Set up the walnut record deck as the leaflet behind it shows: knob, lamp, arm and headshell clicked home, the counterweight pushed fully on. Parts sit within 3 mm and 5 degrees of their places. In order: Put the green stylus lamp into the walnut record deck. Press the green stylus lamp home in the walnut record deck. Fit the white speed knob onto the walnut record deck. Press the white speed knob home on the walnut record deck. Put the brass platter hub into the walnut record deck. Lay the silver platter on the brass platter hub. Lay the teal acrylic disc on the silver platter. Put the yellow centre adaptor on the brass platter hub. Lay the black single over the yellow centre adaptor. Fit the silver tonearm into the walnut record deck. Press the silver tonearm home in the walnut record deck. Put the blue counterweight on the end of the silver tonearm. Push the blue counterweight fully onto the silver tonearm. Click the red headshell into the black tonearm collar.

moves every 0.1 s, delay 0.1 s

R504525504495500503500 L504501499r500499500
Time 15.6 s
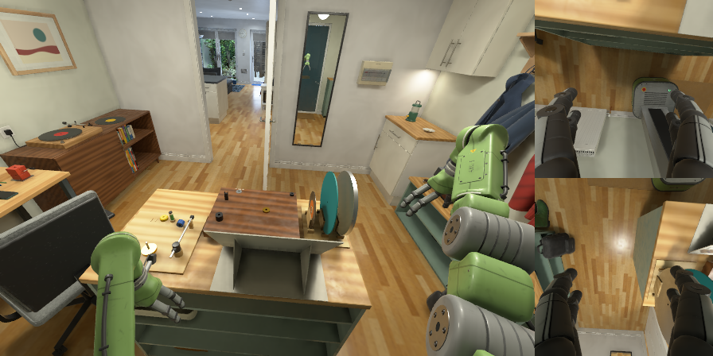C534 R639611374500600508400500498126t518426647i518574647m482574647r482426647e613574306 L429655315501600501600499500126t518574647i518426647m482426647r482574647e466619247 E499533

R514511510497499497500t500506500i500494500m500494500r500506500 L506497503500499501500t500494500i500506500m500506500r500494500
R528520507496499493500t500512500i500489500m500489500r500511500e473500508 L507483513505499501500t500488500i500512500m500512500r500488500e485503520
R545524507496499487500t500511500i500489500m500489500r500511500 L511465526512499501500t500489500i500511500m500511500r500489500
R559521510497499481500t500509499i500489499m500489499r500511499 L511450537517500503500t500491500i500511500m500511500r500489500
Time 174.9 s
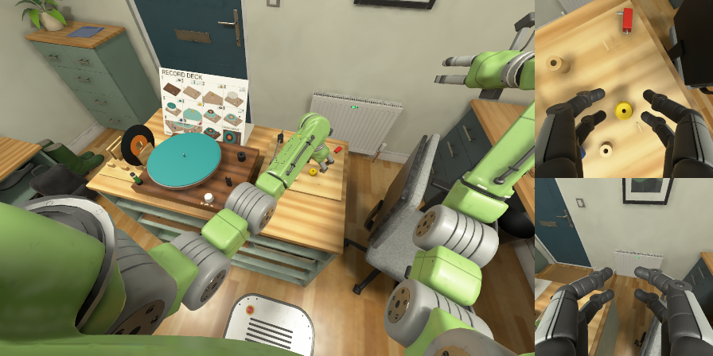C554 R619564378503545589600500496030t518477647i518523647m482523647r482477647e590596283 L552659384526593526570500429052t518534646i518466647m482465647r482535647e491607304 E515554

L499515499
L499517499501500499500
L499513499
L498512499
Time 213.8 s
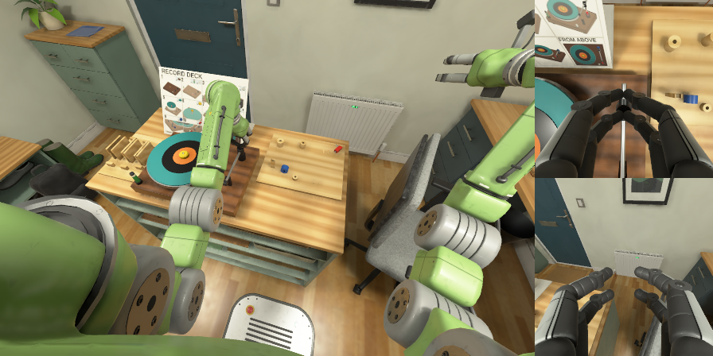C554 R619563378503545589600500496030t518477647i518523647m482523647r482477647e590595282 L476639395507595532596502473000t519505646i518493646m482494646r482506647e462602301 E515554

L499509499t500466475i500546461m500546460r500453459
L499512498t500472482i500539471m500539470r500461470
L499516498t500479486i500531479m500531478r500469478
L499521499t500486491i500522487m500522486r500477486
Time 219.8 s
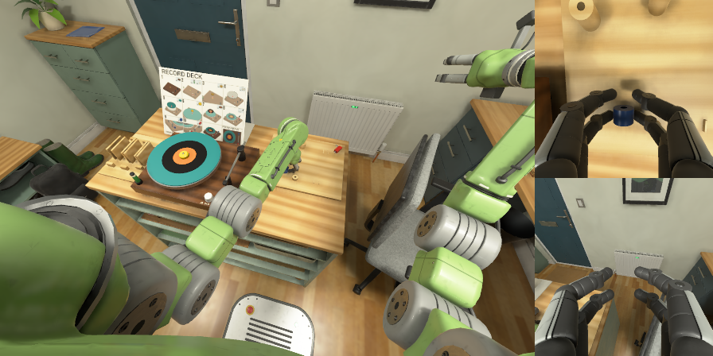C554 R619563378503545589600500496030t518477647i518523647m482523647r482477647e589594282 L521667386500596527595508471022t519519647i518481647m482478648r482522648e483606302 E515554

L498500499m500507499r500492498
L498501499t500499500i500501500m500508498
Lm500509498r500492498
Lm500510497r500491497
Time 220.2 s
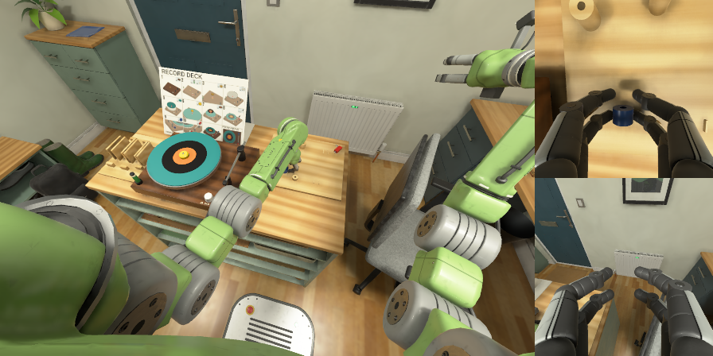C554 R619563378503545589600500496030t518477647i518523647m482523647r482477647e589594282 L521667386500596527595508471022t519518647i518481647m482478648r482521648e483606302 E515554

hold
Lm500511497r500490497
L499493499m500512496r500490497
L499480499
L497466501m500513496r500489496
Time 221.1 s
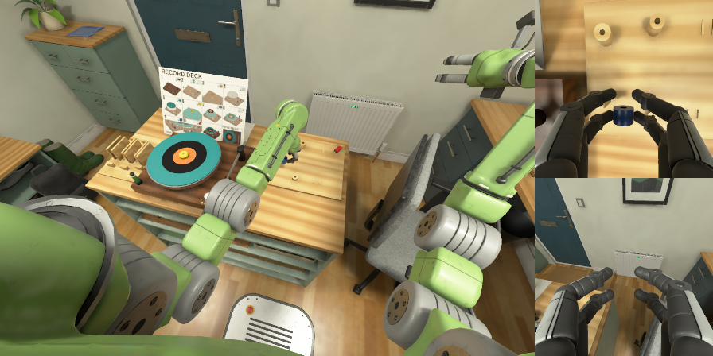C554 R619563378503545589600500497030t518477647i518523647m482523647r482477647e589594282 L516647389501596527595508471021t519518647i518481647m482479647r482521647e480597304 E515554

L452475528499499497500m500515495r500486495
L446486531499499497500m500516495r500485495
L445494532499499497500m500516494r500485495
L450499529499498497500m500517494
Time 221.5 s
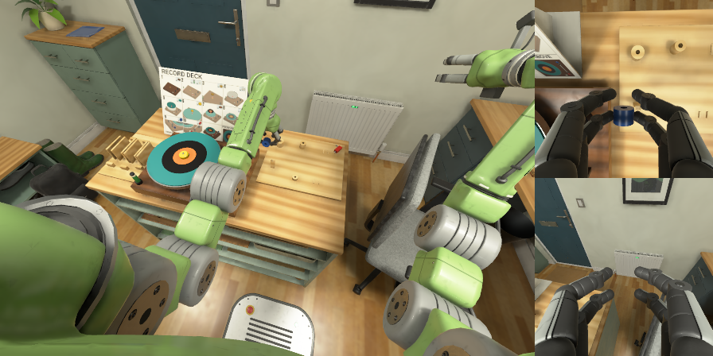C554 R619563378503545589600500497030t518477647i518523647m482523647r482477647e589594282 L496638401504597525596503472021t519518647i518481647m482479647r482521647e471590313 E515554

L459507523500499498500r500484494
L472512515m500518494r500483494
L485514506501499500500
L494514501m500518493r500482494
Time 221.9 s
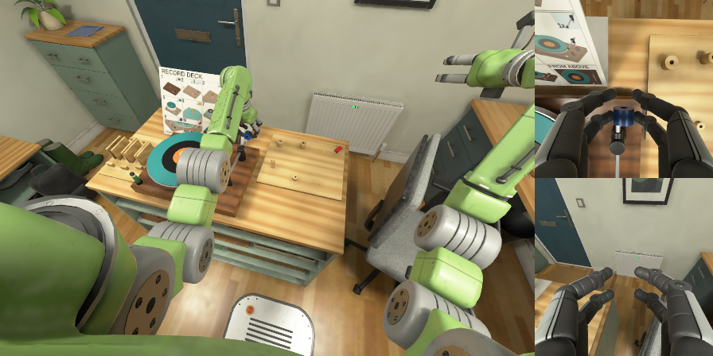C554 R619563378503545589600500496030t518477647i518523647m482523647r482477647e590594282 L481641410506597524596500473021t519518647i518481647m482479647r482521647e466590318 E515554

L499514499500500500500m500519493r500482493
L500510499r500481493
L500505499m500520493
Lr500480493
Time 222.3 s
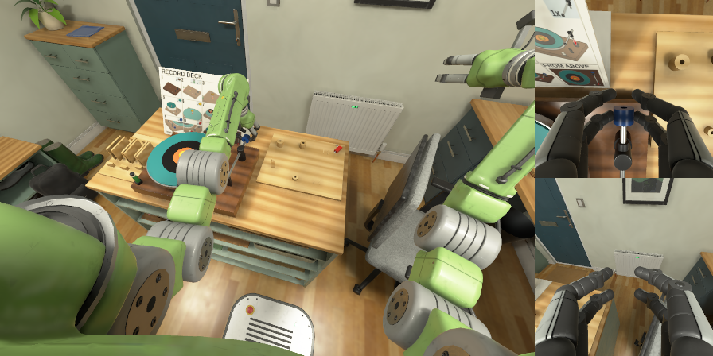C554 R619563378503545589600500496030t518477647i518523647m482523647r482477647e589594282 L480647411506597524596500474021t519518647i518481647m482479647r482521647e465592319 E515554

Lm500521492r500480492
Lr500479492
hold
Lm500522492r500478492
hold
Lm500523491r500477491
hold
L499498498r500476491
L500497498m500524491
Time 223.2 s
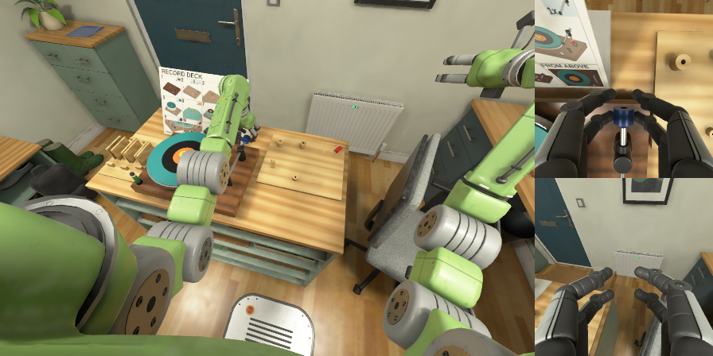C554 R619563378503545589600500496030t518477647i518523647m482523647r482477647e590594282 L480647411506597524596500473021t519518647i518481647m482479647r482521647e465592318 E515554

Lm500524490r500475490
Lm500525490
L499499498
Lr500474490
Lm500526489r500474489
hold
Lm500527489r500473489
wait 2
Lm500528488r500472488
hold
Lm500529488r500471488
hold
Lm500529487r500470487
Lm500530487
L499499498501500499500
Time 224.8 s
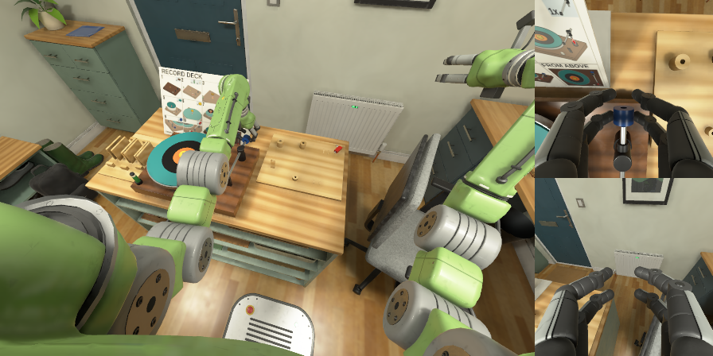C554 R619563378503545589600500496030t518477647i518523647m482523647r482477647e589594282 L480647411506597524596500474021t519518647i518481647m482479647r482521647e465592318 E515554

L499499496503500499500r500469486
L498499494505500499500
L498498493504500499500m500531486
L498498493r500468486
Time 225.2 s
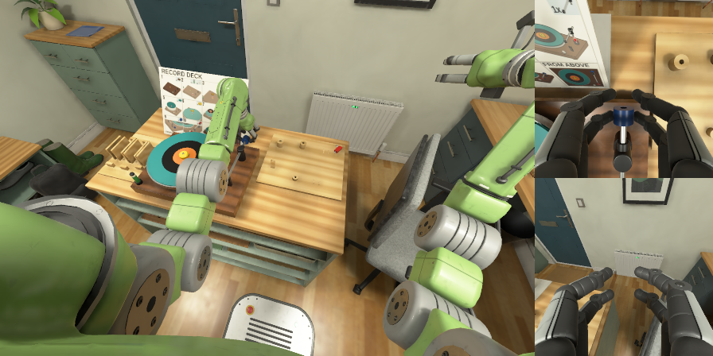C554 R619563378503545589600500497030t518477647i518523647m482523647r482477647e590594282 L480647409508595529596500473021t519518647i518481647m482479647r482521647e465596314 E515554

L498498494r500468485
L498499494m500532486
Lm500532485r500467485
Lm500533485
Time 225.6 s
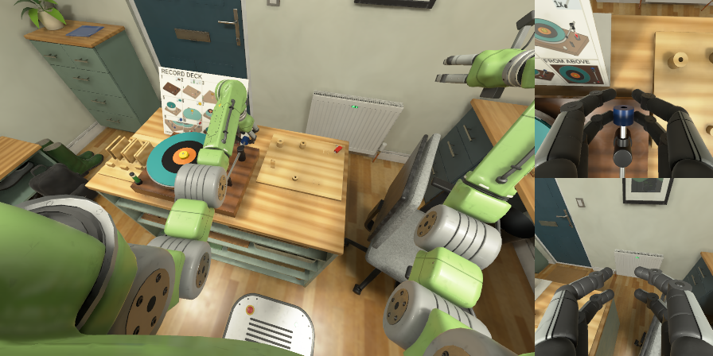C554 R619563378503545589600500497030t518477647i518523647m482523647r482477647e589594281 L479646407508595530596500474021t519518647i518481647m482479647r482521647e464597312 E515554

L499499496r500467484
hold
Lm500534484r500466484
hold
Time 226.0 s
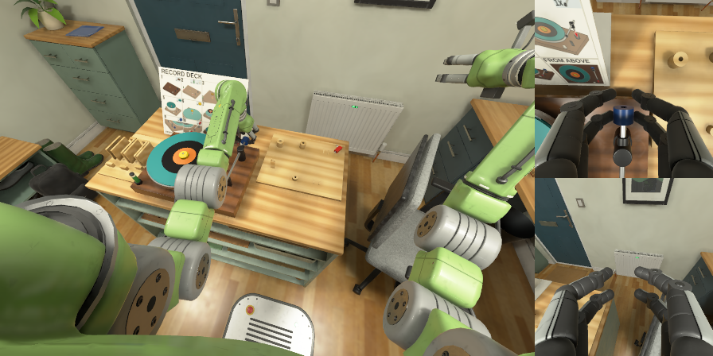C554 R619563378503545589600500496030t518477647i518523647m482523647r482477647e589594281 L479646407508595530596500474021t519518647i518481647m482479647r482520647e464597312 E515554

Lr500466483
Lm500535483r500465483
Lt500503500i500498500m500532484r500468484
Lt500509500i500492500m500527486r500473486
Lt500510500i500490500m500523487r500477487
Lm500522488r500479488
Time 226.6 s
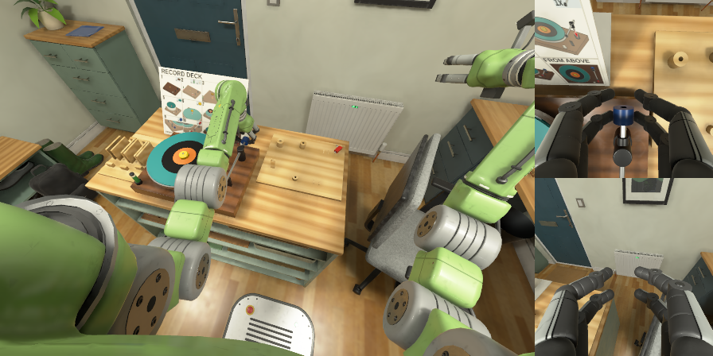C554 R619563378503545589600500496030t518477647i518523647m482523647r482477647e589594281 L479646407508595530596500474034t519526647i518476647m482479646r482521646e464597312 E515554

Lm500520489r500480489
Lm500519490r500481490
Lm500517491r500483491
Lm500516493r500484492
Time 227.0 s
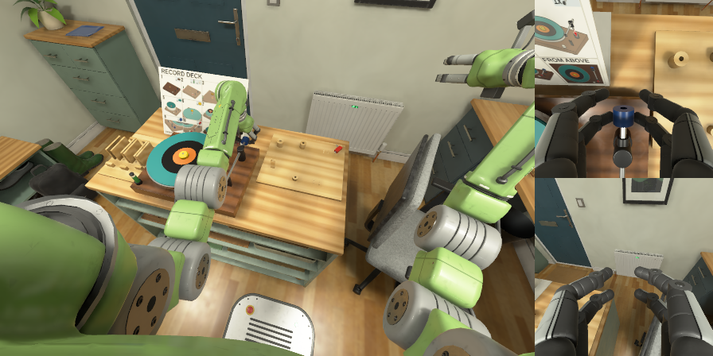C554 R619563378503545589600500496030t518477647i518523647m482523647r482477647e589594281 L479647407508595530596500474041t519529647i518471647m482479644r482521644e464597312 E515554

Lm500515494r500485494
Lm500514495r500487495
Lm500512496r500488496
Lm500511497r500489497
Lm500510497r500491497
Lm500508498r500492498
Lm500507498r500493498
Lm500506499r500495499
Lm500505499r500496500
Lm500503500r500497500
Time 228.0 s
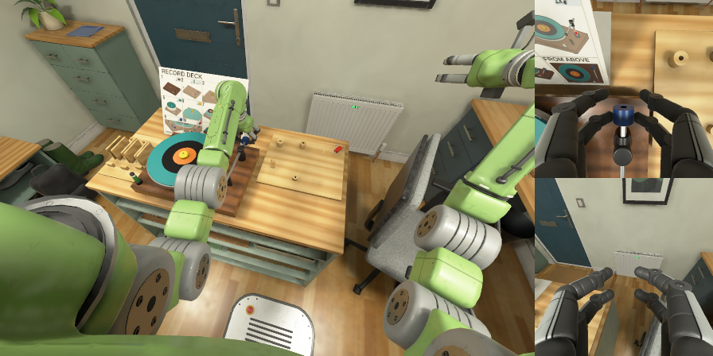C554 R619563378503545589600500496030t518477647i518523647m482523647r482477647e589594282 L479646407508595530596500474041t519529647i518471647m482478645r482522645e464597312 E515554

Lm500502500r500498500
Lm500501500r500499500
Lm500499500r500501500
Lm500499500r500502501
Lm500498500r500503501
Lm500496501r500504501
Lm500495501r500504501
Lr500504500
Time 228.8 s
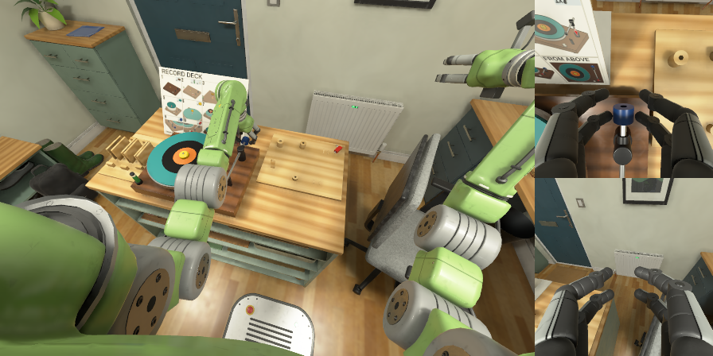C554 R619563378503545589600500496030t518477647i518523647m482523647r482477647e590594282 L479646407508595529596500474041t519529647i518471647m482474646r482526647e464597312 E515554

hold
L500499500
L501499507
L504500515
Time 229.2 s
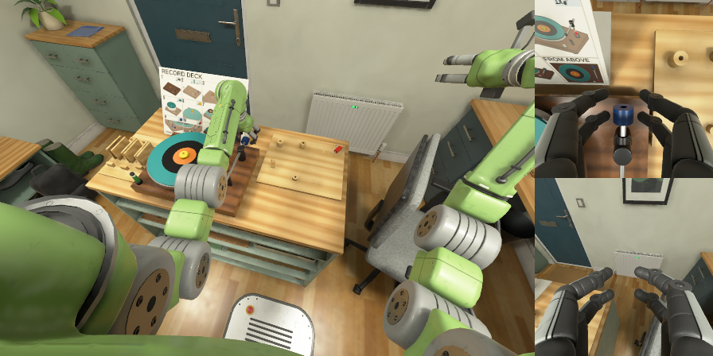C554 R619563378503545589600500496030t518477647i518523647m482523647r482477647e590594282 L480646410508595529596500474041t519529647i518471647m482472647r482529646e465596314 E515554

L505500519
L505500517
L502499510
L500499502
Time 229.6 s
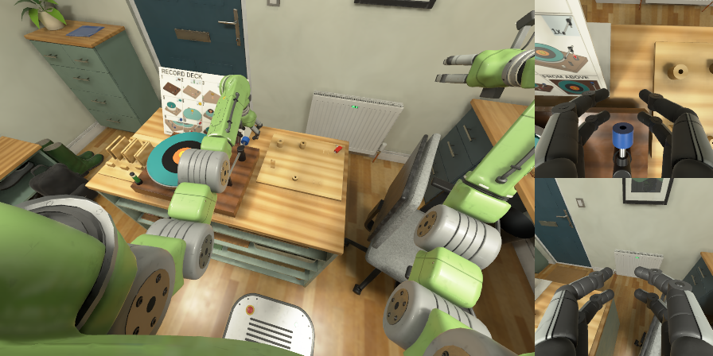C554 R619563378503545589600500496030t518477647i518523647m482523647r482477647e589594281 L482647416508595529596500473041t519529647i518471647m482472647r482529646e466591320 E515554

hold
hold
hold
Lt500497500i500504500m500503500r500498500
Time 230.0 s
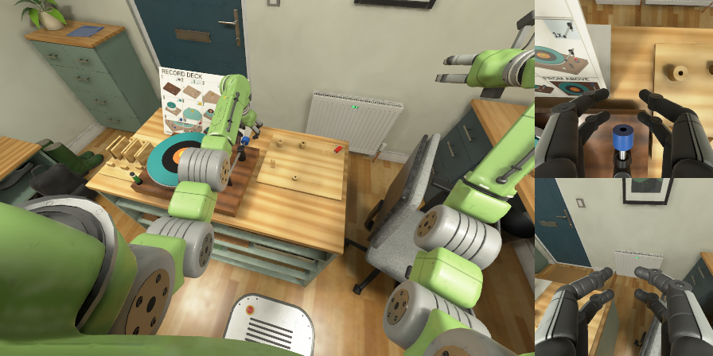C554 R619563378503545589600500496030t518477647i518523647m482523647r482477647e590594282 L482647416508595529596500473041t519529647i518471647m482472647r482529646e466592321 E515554

Lt500491500i500509500m500508500r500492500
Lt500488500i500513500m500512500r500488500
Lt500489500i500508500m500511500r500488500
Lt500495500i500506500m500505500r500495500
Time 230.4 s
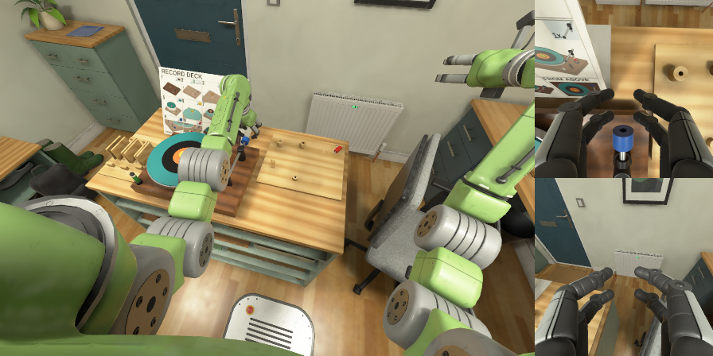C554 R619563378503545589600500496030t518477647i518523647m482523647r482477647e589594282 L482647416508595529596500473019t519517647i518482647m482482647r482519647e466592320 E515554

Lt500497500i500504500m500504500r500495500
Lt500491496i500515494m500513495r500488495
Lt500499500i500502499m500502500r500498500
Lr500501501
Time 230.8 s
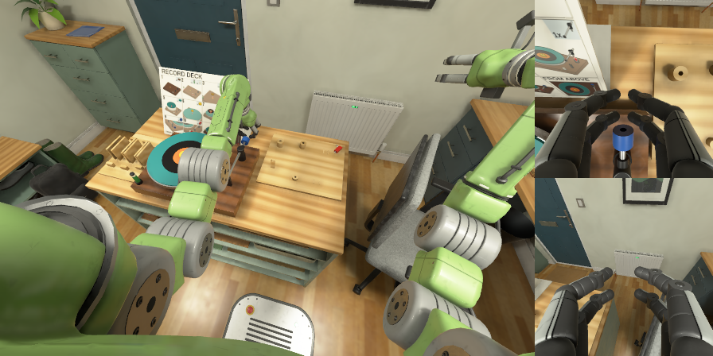C554 R619563378503545589600500496030t518477647i518523647m482523647r482477647e589594282 L482647416508595529596500473002t519510645i518492644m482491644r482510644e466592320 E515554

hold
L499499498
L498499494
L497499490
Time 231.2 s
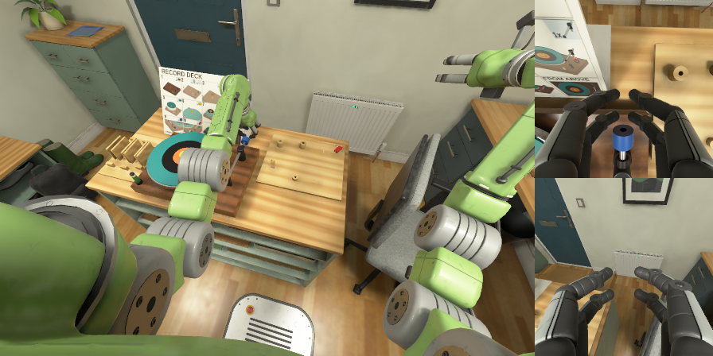C554 R619563378503545589600500496030t518477647i518523647m482523647r482477647e589594282 L481647415508595530596500474012t519514647i518486646m482486647r482514647e466592320 E515554

L497499489
L497499491
L498499491
L497500489
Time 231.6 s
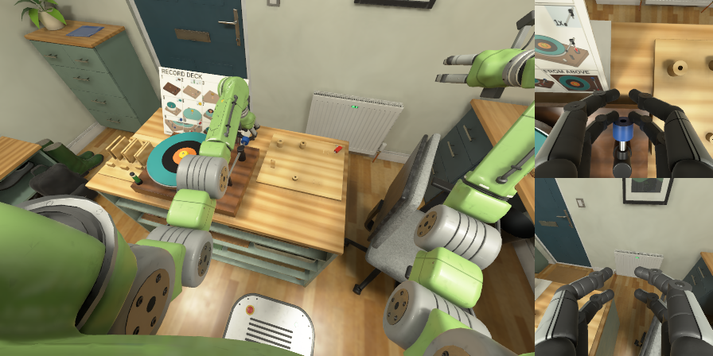C554 R619563378503545589600500496030t518477647i518523647m482523647r482477647e589594281 L481646411508595530596500474012t519514647i518486646m482485647r482515647e465594316 E515554

L496500487
L495499485
L496499484
L496500484r500499499
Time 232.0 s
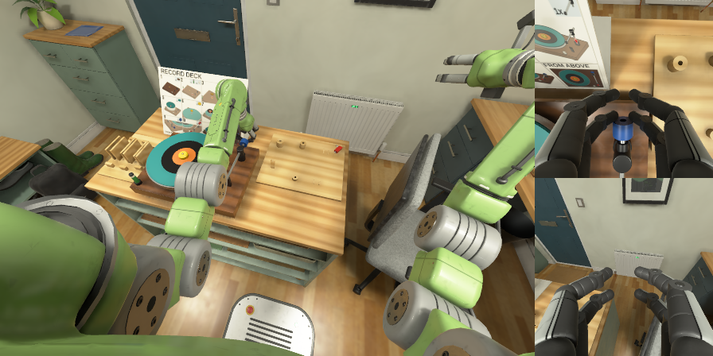C554 R619563378503545589600500496030t518477647i518523647m482523647r482477647e589594281 L480646408508595530596500474012t519514647i518486646m482484647r482515647e464596311 E515554

L495499485m500502499
L496499487
L496500489
Lm500506498r500495499
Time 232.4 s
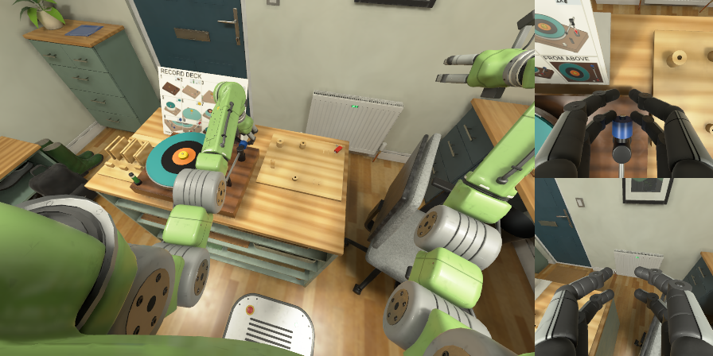C555 R619564377503545589600500496030t518477647i518523647m482523647r482477647e589594280 L479646405509595531596500473012t519514647i518486646m482480649r482519648e463597308 E515554

Lm500508497r500493498
L498499494m500511496r500490497
Lm500512496r500488496
Lm500513495r500486496
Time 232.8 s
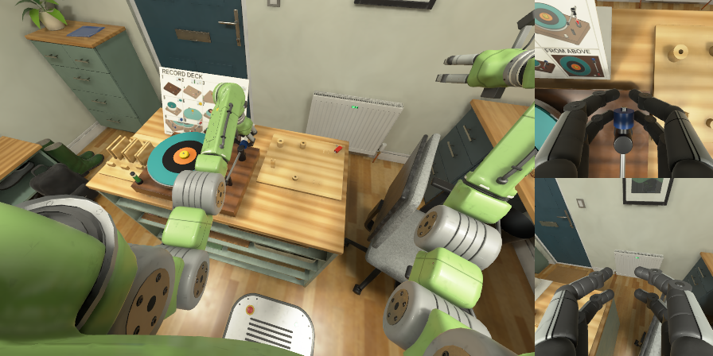C554 R619563378503545589600500496030t518477647i518523647m482523647r482477647e590594282 L478646404508595530596500474012t519514647i518486646m482479648r482522649e464598310 E515554

Lm500514495r500485495
Lm500515495r500484495
Lt500504500i500496501m500513495r500486495
Lt500509500i500490501m500507495r500492495
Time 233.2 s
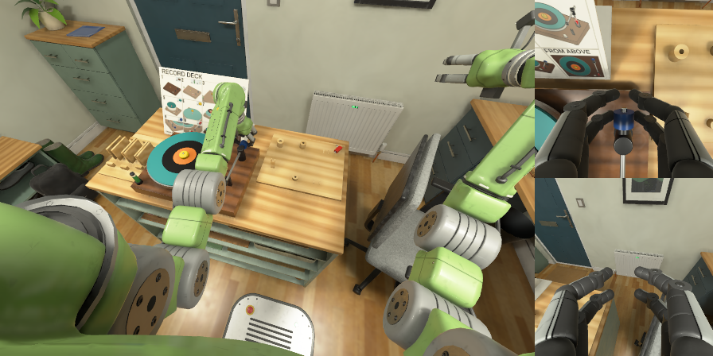C554 R619563378503545589600500497030t518477647i518523647m482523647r482477647e590594282 L478646404508595529596500474013t519515647i518486646m482479648r482522648e464598309 E515554

Lt500514500i500485501m500500496r500498495
Lt500513500i500487500m500498496r500501495
Lt500508500m500497498r500502497
Lm500496499r500504499
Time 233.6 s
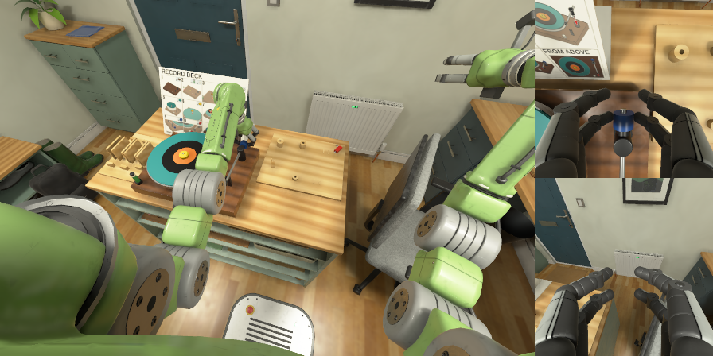C554 R619563378503545589600500496030t518477647i518523647m482523647r482477647e589594282 L478646404508595530596500474043t519530647i518471647m482477644r482523644e464598309 E515554

Lm500495501r500504500
Lm500494502r500506502
Lr500505503
Lm500497502
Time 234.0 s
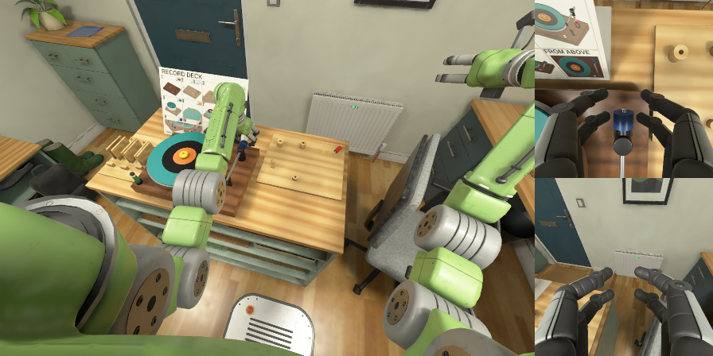C554 R619563378503545589600500496030t518477647i518523647m482523647r482477647e590594282 L478646404508595530596500474045t519531647i518470647m482471645r482529645e464598309 E515554

hold
hold
hold
L500484498
L500470499t500497500i500503500m500503500r500497500
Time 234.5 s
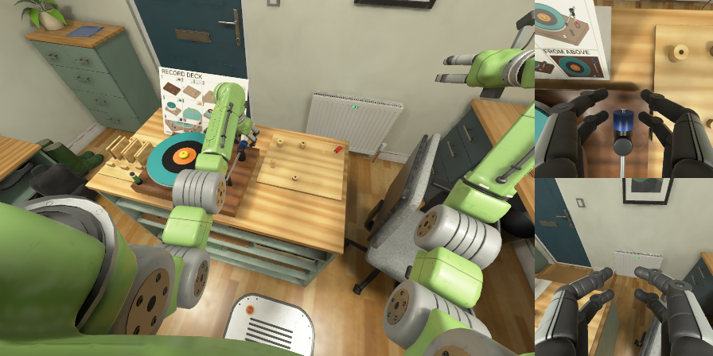C554 R619563378503545589600500496030t518477647i518523647m482523647r482477647e590594282 L478644404508595529596500474045t519531647i518470647m482469647r482531646e464597309 E515554

L499464499t500495500i500505500m500505500r500495500
L499469499t500494500i500505500m500505500
L499481499t500499500i500501500m500502500r500499500
Lt500487496i500518495m500518495r500482495
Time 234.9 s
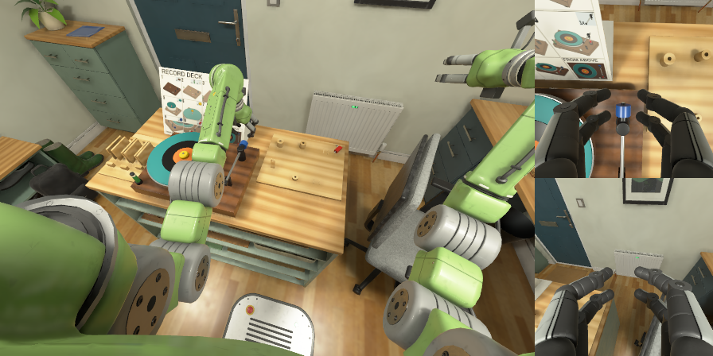C554 R619563378503545589600500496030t518477647i518523647m482523647r482477647e589594282 L478632404508595530596500474035t519525647i518474647m482474647r482526646e464590311 E515554

Lt500499500i500502500m500502500r500498500
Lt500490497i500514496m500513496r500487496
L500499498t500505502i500493502m500493502r500506502
hold
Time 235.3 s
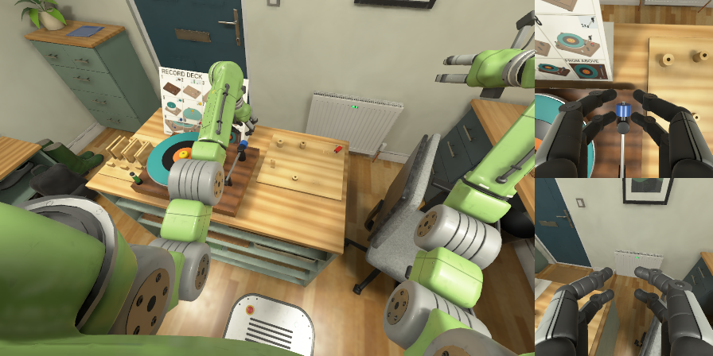C554 R619563378503545589600500496030t518477647i518523647m482523647r482477647e590594282 L478632404508595529596500474017t519518645i518485644m482484644r482516644e464590311 E515554

B500499497
Lm500497501r500504501 B500496490
Lt500501500 B501491479
B502487467
